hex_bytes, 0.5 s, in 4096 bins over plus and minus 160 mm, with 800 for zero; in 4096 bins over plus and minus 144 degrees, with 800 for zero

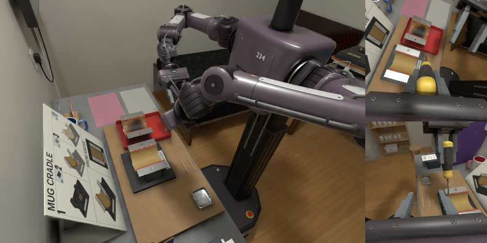R 24 457 624, 30 51 -80, -93 -1 -36, 50. L 4 450 492, -23 82 53, 79 -15 59, 29. Base. Camera 735, 5 67 74, 100 -8 0

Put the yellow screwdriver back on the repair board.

8657BD7E98227FF7EC8B76D1ACC94D70492B57BFFF800800800
